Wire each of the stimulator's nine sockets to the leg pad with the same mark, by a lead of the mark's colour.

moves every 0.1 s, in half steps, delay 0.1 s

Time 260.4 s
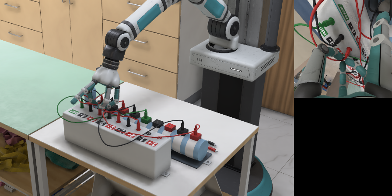C528 R457715635473591468583506445019t500481632i609464632m510514632r490514632l390464631e541627726

R500486500t500500501i504499496r499501500
R499480503t500502500i505498495
R499468503i505498495m499500500
R501458502499500498500i505499495
R498456501492498498500i504499496
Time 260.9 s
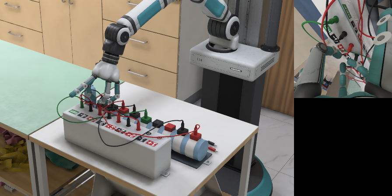C528 R457708635473590467583505445021t500481633i614463628m511515633r489515632l388464630e542626727

R494460499484496498500i500501500
R487456495476496497500i498500502
R481450489471496496500
R473450482465494495500
R468456478462492494500
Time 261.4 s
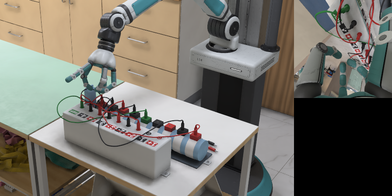C528 R453695631477581446585490449021t500482633i613463629m511516633r489515632l387464630e541623732

R471464481468494495500
R477470487473496496500
R488478493484498498500
R496484501494502499500t500501500m499498500r501499500
R503486508497508492500t500502499i499501501m499498499r501499499
